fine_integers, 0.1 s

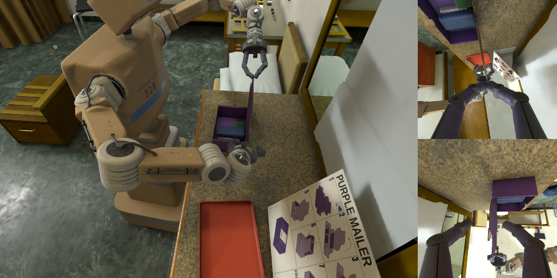R 504 -215 169, 14 83 -53, -99 16 0, 57, tips 0 -37 146, 0 36 147. L 493 29 291, 12 -84 -53, 99 5 14, 0, tips 0 7 146, 0 -7 146. Base. Camera 474 -750 785, -13 65 -75, 98 19 0
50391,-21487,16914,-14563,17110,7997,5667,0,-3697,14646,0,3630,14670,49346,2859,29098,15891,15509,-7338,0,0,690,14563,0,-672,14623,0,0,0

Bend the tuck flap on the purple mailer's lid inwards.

50394,-21473,16910,-14561,17116,8006,4827,0,-3216,14645,0,3142,14670,49305,2911,27757,15883,15517,-7348,0,0,419,14458,0,-272,14520,1,0,2
